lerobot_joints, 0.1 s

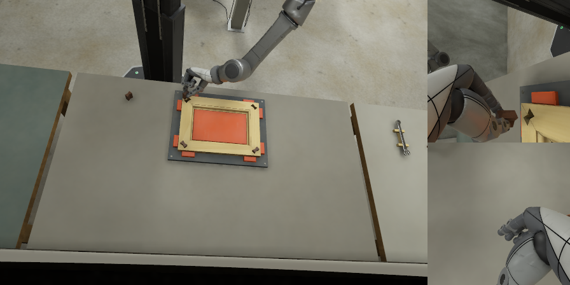R joints 38 23 -35 131 -11 -59 140, 608 -10 558, 44 88 17, 89 -45 2, 104, tips 9 -10 133, 25 112 135, 7 113 135, -11 113 131. L joints -45 83 -19 114 -27 33 -3, 261 396 82, 58 -21 -79, 30 95 -2, 0, tips 17 -41 134, 17 -59 135, 7 -49 67, -11 -47 60. Torso joints 884. Base. Camera 772 671 955, -40 -9 -91, -49 86 14
{"right_j1.pos": 37.7, "right_j2.pos": 22.8, "right_j3.pos": -34.7, "right_j4.pos": 130.9, "right_j5.pos": -11.3, "right_j6.pos": -58.8, "right_j7.pos": 139.9, "right_grip.pos": 100, "right_thumb_x.pos": 8.8, "right_thumb_y.pos": -10.0, "right_thumb_z.pos": 133.1, "right_index_x.pos": 24.9, "right_index_y.pos": 112.3, "right_index_z.pos": 134.9, "right_middle_x.pos": 6.5, "right_middle_y.pos": 112.7, "right_middle_z.pos": 135.3, "right_ring_x.pos": -11.4, "right_ring_y.pos": 113.1, "right_ring_z.pos": 131.3, "left_j1.pos": -44.9, "left_j2.pos": 83.0, "left_j3.pos": -19.1, "left_j4.pos": 114.2, "left_j5.pos": -26.9, "left_j6.pos": 32.5, "left_j7.pos": -3.0, "left_grip.pos": 0, "left_thumb_x.pos": 17.0, "left_thumb_y.pos": -40.9, "left_thumb_z.pos": 133.9, "left_index_x.pos": 17.4, "left_index_y.pos": -59.5, "left_index_z.pos": 135.5, "left_middle_x.pos": 7.2, "left_middle_y.pos": -48.8, "left_middle_z.pos": 67.4, "left_ring_x.pos": -10.7, "left_ring_y.pos": -47.0, "left_ring_z.pos": 60.2, "t1.pos": 883.9, "forward.pos": 0.0, "left.pos": 0.0, "turn_left.pos": 0.0}

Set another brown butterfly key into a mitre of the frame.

{"right_j1.pos": 37.8, "right_j2.pos": 22.8, "right_j3.pos": -34.7, "right_j4.pos": 130.9, "right_j5.pos": -11.3, "right_j6.pos": -58.9, "right_j7.pos": 139.9, "right_grip.pos": 100, "right_thumb_x.pos": 8.8, "right_thumb_y.pos": -9.9, "right_thumb_z.pos": 133.1, "right_index_x.pos": 24.9, "right_index_y.pos": 112.2, "right_index_z.pos": 134.9, "right_middle_x.pos": 6.5, "right_middle_y.pos": 112.7, "right_middle_z.pos": 135.4, "right_ring_x.pos": -11.4, "right_ring_y.pos": 113.1, "right_ring_z.pos": 131.4, "left_j1.pos": -43.9, "left_j2.pos": 81.8, "left_j3.pos": -20.5, "left_j4.pos": 112.1, "left_j5.pos": -27.4, "left_j6.pos": 33.6, "left_j7.pos": -4.0, "left_grip.pos": 0, "left_thumb_x.pos": 19.0, "left_thumb_y.pos": -65.9, "left_thumb_z.pos": 123.9, "left_index_x.pos": 22.4, "left_index_y.pos": -34.9, "left_index_z.pos": 124.4, "left_middle_x.pos": 7.2, "left_middle_y.pos": -48.7, "left_middle_z.pos": 67.2, "left_ring_x.pos": -10.7, "left_ring_y.pos": -47.1, "left_ring_z.pos": 60.3, "t1.pos": 883.8, "forward.pos": 0.0, "left.pos": 0.0, "turn_left.pos": 0.0}
